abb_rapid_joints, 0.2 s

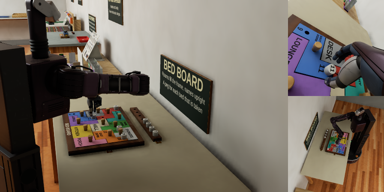R joints 79 11 -101 117 39 -70 75, 378 140 61, -2 1 -100, 74 67 0, 44, tips 12 11 104, 20 68 106, 5 68 105, -8 33 56, -18 33 51. Torso joints 627. Base. Camera -529 -1068 641, 69 65 -32, 68 -73 0
MoveAbsJ [79.1,10.5,-100.7,117.2,39.3,-70.1,75.1], vmax, fine, tool0;
g_MoveTo 44.3;
Set_thumb [12.4,11.0,104.1];
Set_index [19.6,67.9,105.5];
Set_middle [5.1,67.9,105.4];
Set_ring [-8.3,33.4,55.6];
Set_little [-18.2,32.9,50.5];
Set_torso [627.0];
Set_base [0.0,0.0,0.0];

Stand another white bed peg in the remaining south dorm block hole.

MoveAbsJ [82.6,13.9,-98.7,119.0,44.2,-68.1,70.2], vmax, fine, tool0;
Set_thumb [12.3,10.3,104.3];
Set_index [19.6,67.4,105.5];
Set_middle [4.5,67.8,105.4];
Set_ring [-8.3,33.3,55.6];
Set_little [-18.0,32.9,50.6];
Set_base [0.1,0.2,0.0];
